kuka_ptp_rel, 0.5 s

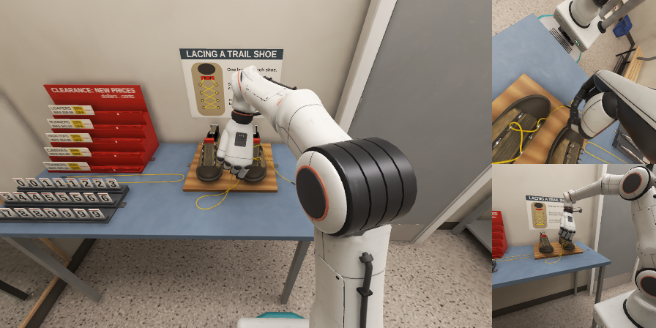R joints -17 17 80 -23 112 154, 578 201 126, 42 22 -88, -90 1 -43, 0, tips 24 58 155, 27 75 157, 9 63 89, -15 61 79, -31 59 72. Torso joints 309. Base. Camera 27 159 587, 78 1 -63, 2 -100 0

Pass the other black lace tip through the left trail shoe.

PTP_REL {A1 5.34, A2 8.72, A3 -14.27, A4 -4.61, A5 11.96, A6 -5.80}
